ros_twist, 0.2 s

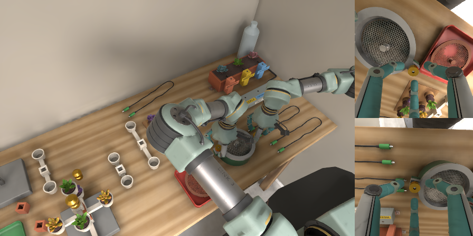R 465 -81 83, 0 -1 -100, 34 94 0, 50, tips 0 -32 146, 31 18 146, -27 17 146. L 468 88 83, 0 0 -100, -91 42 0, 48, tips 0 32 147, 27 -16 146, -29 -15 147. Base. Camera 94 461 918, 54 -27 -80, -41 -91 3

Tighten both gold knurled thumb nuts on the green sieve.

right_twist: {linear: {x: 0.031, y: -0.008, z: 0.171}, angular: {x: 0.00, y: 0.00, z: 0.20}}
right_gripper: {position: 0.050}
right_thumb: {thumb_x: 0.000, thumb_y: -0.005, thumb_z: 0.003}
right_index: {index_x: -0.014, index_y: -0.007, index_z: 0.003}
right_middle: {middle_x: -0.003, middle_y: -0.002, middle_z: 0.005}
left_twist: {linear: {x: -0.016, y: 0.046, z: 0.167}, angular: {x: 0.00, y: 0.00, z: 0.20}}
left_gripper: {position: 0.050}
left_thumb: {thumb_x: 0.000, thumb_y: 0.000, thumb_z: 0.000}
left_index: {index_x: 0.000, index_y: 0.000, index_z: 0.000}
left_middle: {middle_x: 0.006, middle_y: -0.005, middle_z: 0.001}
cmd_vel: {linear: {x: 0.000, y: 0.000}, angular: {z: 0.00}}
